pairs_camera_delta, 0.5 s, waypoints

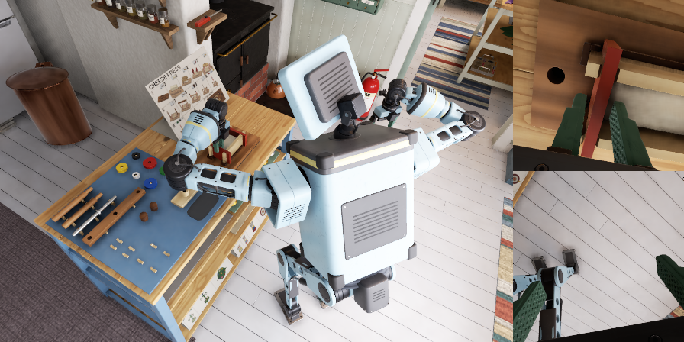R 560 -195 1453, -4 64 77, 92 -27 27, 110. L -163 -103 1384, -4 65 76, 51 -64 58, 25. Base. Camera 1892, 4 -65 -76

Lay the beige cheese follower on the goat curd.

R: position x=+0 y=+0 z=+0 | L: position x=-14 y=-8 z=-46 rotation rx=+0.0 ry=+2.8 rz=+2.9 grip=+7 | base forward=+0 left=+0 turn_left=+0.0
